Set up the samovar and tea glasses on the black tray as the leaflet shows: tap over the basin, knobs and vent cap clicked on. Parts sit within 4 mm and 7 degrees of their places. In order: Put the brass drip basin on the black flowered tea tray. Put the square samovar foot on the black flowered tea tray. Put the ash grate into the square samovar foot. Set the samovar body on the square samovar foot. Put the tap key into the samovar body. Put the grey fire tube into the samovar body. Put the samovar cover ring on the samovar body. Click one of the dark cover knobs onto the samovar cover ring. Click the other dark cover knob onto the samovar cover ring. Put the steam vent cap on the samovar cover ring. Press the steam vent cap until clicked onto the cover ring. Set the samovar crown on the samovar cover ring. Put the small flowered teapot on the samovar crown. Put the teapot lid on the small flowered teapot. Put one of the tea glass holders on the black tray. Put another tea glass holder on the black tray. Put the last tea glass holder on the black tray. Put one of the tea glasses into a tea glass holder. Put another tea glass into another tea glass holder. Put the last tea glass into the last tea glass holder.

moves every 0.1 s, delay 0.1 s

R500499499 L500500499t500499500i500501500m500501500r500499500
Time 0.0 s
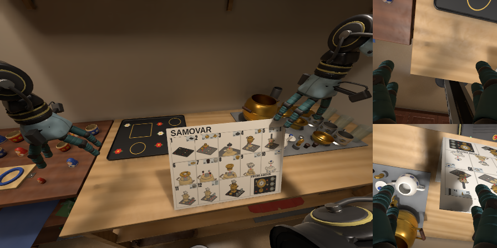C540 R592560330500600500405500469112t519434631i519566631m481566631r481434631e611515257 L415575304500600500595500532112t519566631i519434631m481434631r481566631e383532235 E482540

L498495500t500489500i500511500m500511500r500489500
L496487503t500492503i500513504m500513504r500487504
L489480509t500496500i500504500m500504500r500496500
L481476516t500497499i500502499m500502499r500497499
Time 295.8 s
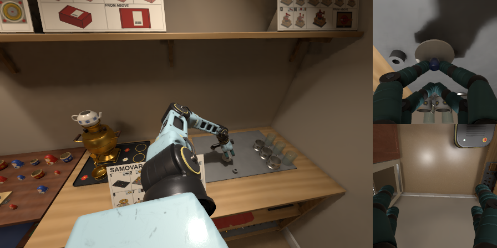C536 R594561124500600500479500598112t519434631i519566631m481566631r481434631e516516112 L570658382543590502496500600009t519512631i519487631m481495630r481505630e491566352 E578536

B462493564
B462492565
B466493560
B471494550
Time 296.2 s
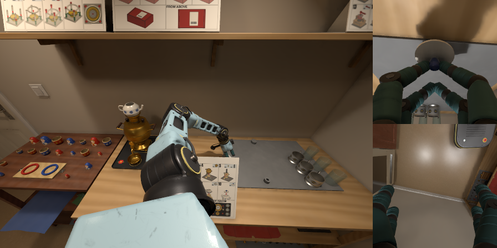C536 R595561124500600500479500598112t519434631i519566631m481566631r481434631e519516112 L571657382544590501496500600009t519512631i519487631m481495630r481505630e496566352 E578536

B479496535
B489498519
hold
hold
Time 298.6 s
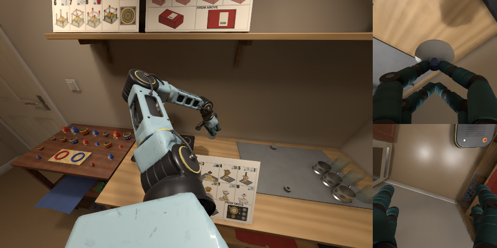C536 R595561124500600500479500598112t519434631i519566631m481566631r481434631e520516113 L541617393537590521450500587009t519512631i519487631m481495630r481505630e464534342 E578536

L448456510499483501500
L447457509499483500500
L446458509499483500500
L445460508499483501500e478485469
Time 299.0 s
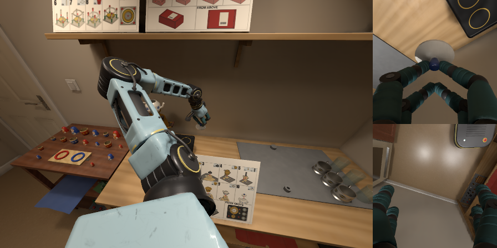C536 R595561124500600500479500598112t519434631i519566631m481566631r481434631e520516113 L522600397531591528432500573009t519512631i519487631m481495630r481505630e455525332 E578536

L444461507499482501500
L443463508499482501500
L442465509499482500500e478504476
L441468513499482501500e474520484
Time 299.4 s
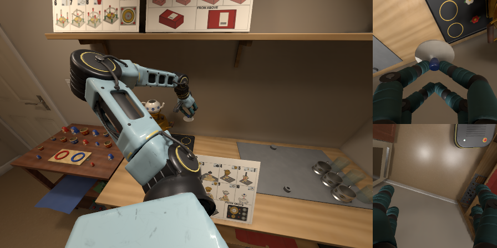C536 R595561124500600500479500598112t519434631i519566631m481566631r481434631e520516113 L503588400524591533418501557009t519512631i519487631m481495630r481505630e448520322 E578536

L441470517499482501500e475530491
L441474522499482501500e481532499
L441477526499483500500e488530505
L442481531499483500500e497521511
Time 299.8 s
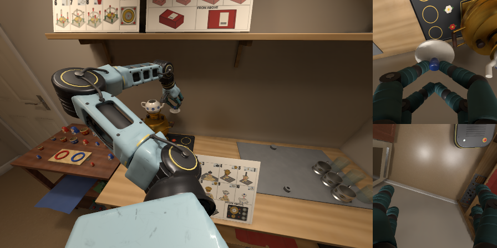C536 R595561124500600500479500598112t519434631i519566631m481566631r481434631e520516113 L483577406517591537408501539009t519512631i519486631m481495630r481505630e440528317 E578536

L444485534499484501500e506511517
L446489538500484501500
L448492540500485501500
L450494541500485501500
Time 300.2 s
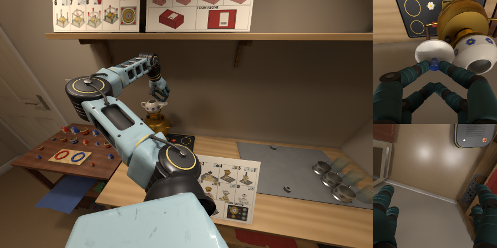C536 R595561124500600500479500598112t519434631i519566631m481566631r481434631e520516113 L464573418510592538402502522009t519512631i519486631m481495630r481505630e441533322 E578536

L453496539500485501500
L461500533500484501500
L470504525501485501500
L482503515501489502500
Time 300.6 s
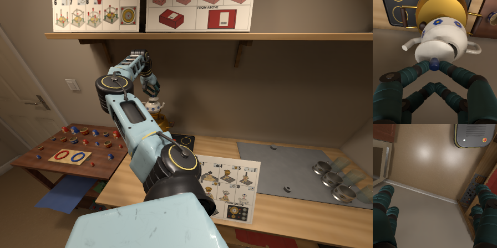C536 R595561124500600500479500598112t519434631i519566631m481566631r481434631e520516112 L450572429505592538400502507009t519512631i519486631m481495630r481505630e450535333 E578536

hold
hold
L499499499
hold
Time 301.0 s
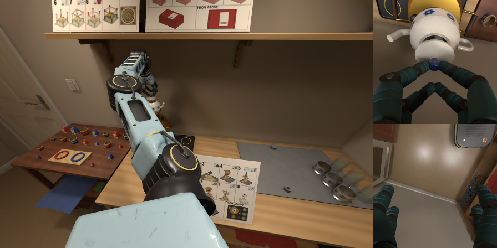C536 R595561124500600500479500598112t519434631i519566631m481566631r481434631e520516112 L445573433500592539400501497009t519512631i519486631m481495630r481505630e454536337 E578536

hold
L500502499503501499500
L500505498504501499500
L500509497504501499500
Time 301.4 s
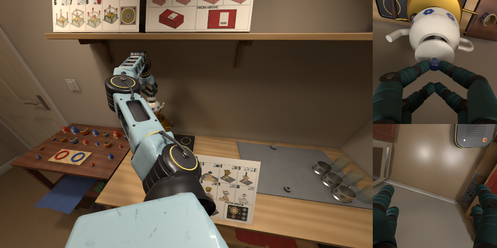C536 R595561124500600500479500598112t519434631i519566631m481566631r481434631e520516112 L445573433500591540400501498009t519512631i519486631m481495630r481505630e453536336 E578536

L500510497
L500511498
L500510499
hold
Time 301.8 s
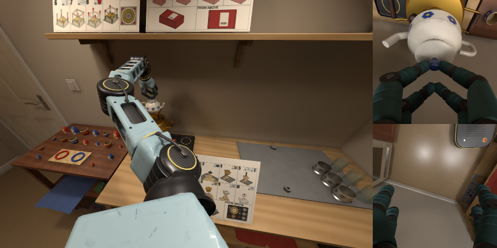C536 R595561124500600500479500598112t519434631i519566631m481566631r481434631e520516113 L445577433501590543400502498009t519512631i519486631m481495630r481505630e450537334 E578536

hold
Lt500484492i500525488
hold
L500501500
hold
Lt500492497i500513495m500510495r500490495
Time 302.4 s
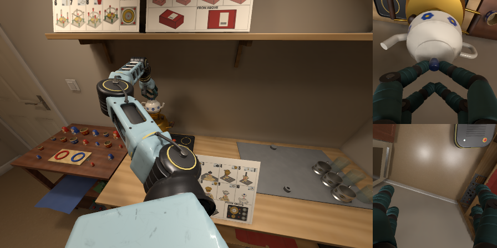C536 R595561124500600500479500598112t519434631i519566631m481566631r481434631e520516113 L445578433501590543400502498009t518512630i519486631m481495630r481505630e449538334 E578536

Lt500500501i500501500m500499500r500499500
Lt500502500i500498500m500498500r500502500
Lt500504500i500496500m500496500r500504500
Lt500510499i500490499m500487500r500514500
Lt500512500i500490499m500486500r500514500
Lt500507500i500494499r500512500
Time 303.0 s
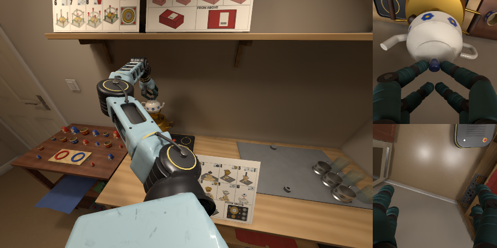C536 R595561124500600500479500598112t519434631i519566631m481566631r481434631e520516113 L445578433501590543400502498016t518515631i519483632m481491630r481508630e449538334 E578536

Lt500502501i500499500
L500493499r500504500
L500483499t500499500
L505477497499500500500m500499501
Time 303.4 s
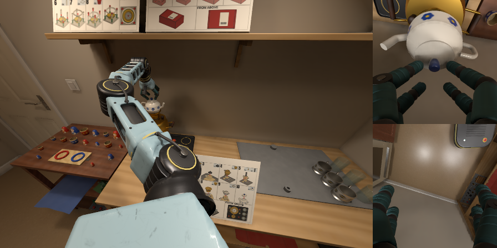C536 R595561124500600500479500598112t519434631i519566631m481566631r481434631e520516113 L445578433501590543400502498031t518523631i519476631m481478630r481521630e449537333 E578536

L513478494498500501500
L527488488496500502500
L541500482495500503500e496491493
L551512478493500503500e497492494
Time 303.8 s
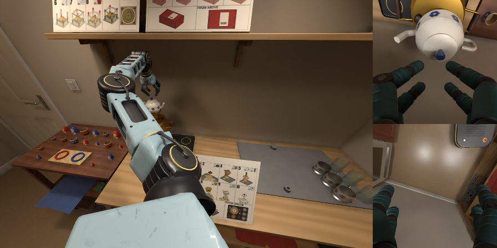C536 R595561124500600500479500598112t519434631i519566631m481566631r481434631e520516113 L448571432500591541400501498030t518523631i519477631m481477631r481523631e451534333 E578536

L557518477492500503500e502493499
L558522478492500503500t500512501i500488500m500488500r500512501
L559524479492500504500t500521501i500479500m500479500r500521501
L559526480492501504500t500519500
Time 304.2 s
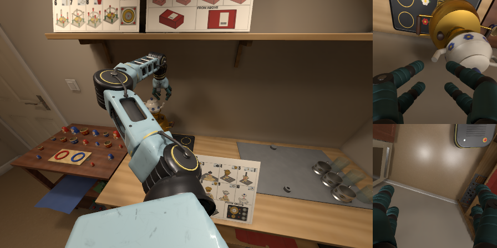C536 R595561124500600500479500598112t519434631i519566631m481566631r481434631e520516113 L467576424496594533400496498033t518525631i519476631m481476631r481524631e451531332 E578536

L559527480491501504500
L558528481491501503500
L556529481492500503500
L554532481492500504500e524512520
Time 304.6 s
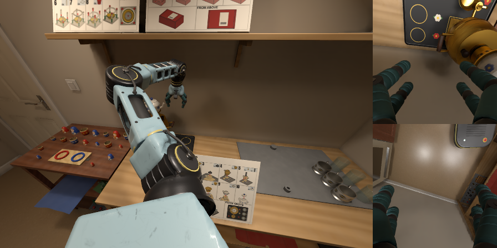C536 R595561124500600500479500598112t519434631i519566631m481566631r481434631e520516113 L487585417491597524400491499070t518543631i519457631m481457631r481543632e457530336 E578536

L551536481492501504500e525517521
L545542483493501503500
L537549486494501502500
L525551490496501502500
